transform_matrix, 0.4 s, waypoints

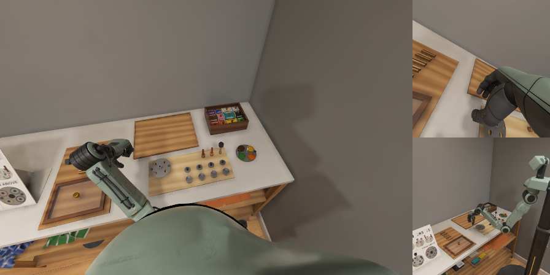R 590 218 140, 2 3 -100, 94 -34 0, 41, tips 19 26 148, 31 86 150, 9 86 150, -13 48 80. Base. Head -19 52. Camera 101 -25 786, 59 -20 -78, -33 -95 0
matrix: 0.336 0.942 0.016 0.590 0.941 -0.336 0.032 0.218 0.036 0.005 -0.999 0.140; gripper: 0.041; thumb: 0.019 0.026 0.148; index: 0.031 0.086 0.150; middle: 0.009 0.086 0.150; ring: -0.013 0.048 0.080
base: 0.000 0.000 0.000
head: -0.333 0.899

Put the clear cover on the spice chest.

matrix: 0.181 0.984 0.000 0.557 0.983 -0.181 0.022 0.362 0.022 -0.004 -1.000 0.136; thumb: 0.019 0.025 0.149; ring: -0.013 0.049 0.080
